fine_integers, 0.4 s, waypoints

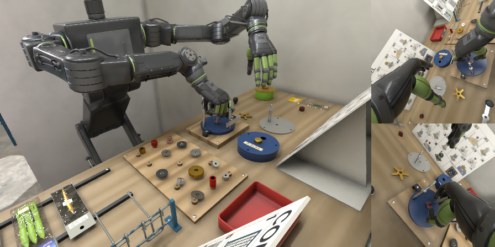R 487 156 53, 0 0 -100, 94 34 0, 17, tips 17 24 107, 17 69 108, 6 44 67, -10 41 59, -22 40 53. L 534 291 172, -1 1 -100, -77 64 1, 96, tips 15 12 123, 21 -106 124, 4 -106 125, -13 -107 122, -28 -104 102. Base. Camera 920 -343 408, -67 55 -49, 66 75 -7
48735,15588,5325,-17967,-25745,-37,1671,1657,2444,10696,1700,6875,10773,596,4356,6669,-994,4148,5883,-2151,4013,5342,53390,29063,17244,13320,-28415,-174,9600,1507,1200,12308,2108,-10565,12424,400,-10619,12530,-1252,-10690,12154,-2812,-10437,10222,0,0,0

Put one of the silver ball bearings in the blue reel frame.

48804,15531,10571,-17983,-25762,-27,1636,1646,2511,10600,1715,6934,10786,595,4390,7643,-988,4035,6540,-2116,3950,5901,53394,29073,17240,13318,-28415,-175,9600,1507,1200,12308,2108,-10565,12424,400,-10618,12530,-1252,-10691,12153,-2812,-10436,10222,5,15,2
